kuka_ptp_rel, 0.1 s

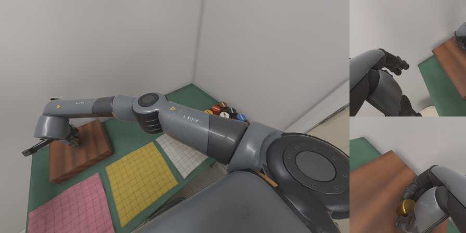R joints 89 -7 -77 36 -121 56 -129, 579 277 877, 0 0 -100, 94 34 0, 33, tips 17 21 124, 26 70 125, 6 71 124, -13 40 67. L joints -11 57 35 138 57 -99 34, 420 438 1059, 0 -1 -100, -96 -26 0, 96, tips 17 13 122, 29 -106 123, 6 -107 125, -18 -107 121. Torso joints 627. Base. Head -26 49. Camera 121 -34 1379, 59 -29 -75, -44 -90 0

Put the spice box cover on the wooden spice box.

R: GRIP(25.2)
R: SET_thumb({thumb_x 0.0, thumb_y 1.1, thumb_z 0.0})
R: SET_index({index_x -1.1, index_y -1.4, index_z 0.0})
R: SET_middle({middle_x 0.0, middle_y -2.3, middle_z 0.0})
